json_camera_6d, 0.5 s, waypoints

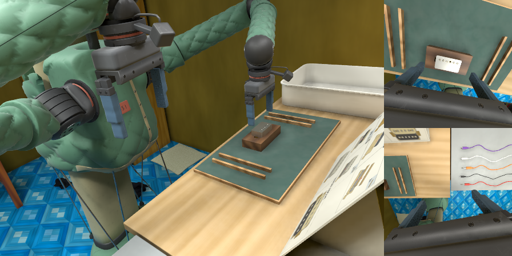R -84 -23 489, 13 89 45, -46 45 -76, 110. L 225 -45 936, 13 88 45, -65 42 -64, 110. Camera 515, -13 -89 -45
{"right": {"position": [-0.084, -0.023, 0.489], "rotation": [0.877, 0.106, -0.469, -0.463, 0.453, -0.762], "gripper": 0.110}, "left": {"position": [0.225, -0.045, 0.936], "rotation": [0.752, 0.203, -0.627, -0.645, 0.420, -0.638], "gripper": 0.110}}

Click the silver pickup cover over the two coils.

{"right": {"position": [-0.084, -0.023, 0.489], "rotation": [0.877, 0.107, -0.469, -0.463, 0.453, -0.762], "gripper": 0.110}, "left": {"position": [0.196, -0.119, 0.917], "rotation": [0.753, 0.205, -0.625, -0.644, 0.421, -0.638], "gripper": 0.110}}
